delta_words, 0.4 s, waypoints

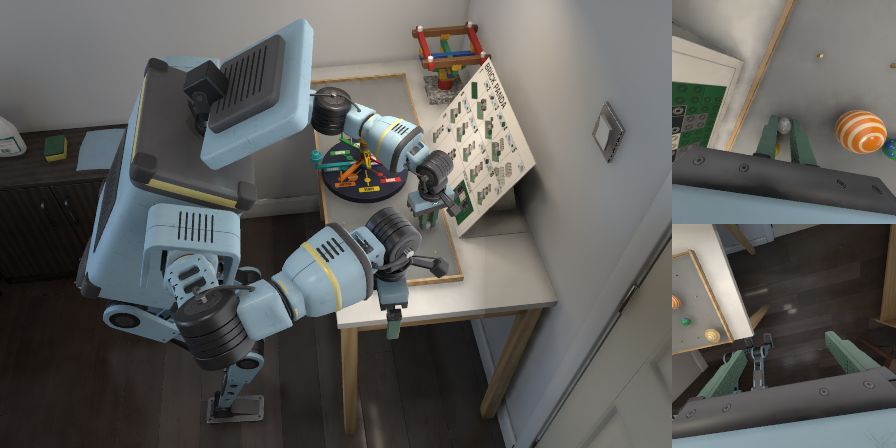R 71 978 605, 0 100 0, 11 0 -99, 110. L 214 1277 1043, 1 100 -1, -93 0 -36, 18. Base. Camera 1299, -2 77 63, 100 3 0

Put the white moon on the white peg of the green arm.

L right 1 up 55 tipaway 0 close 2 B500500500
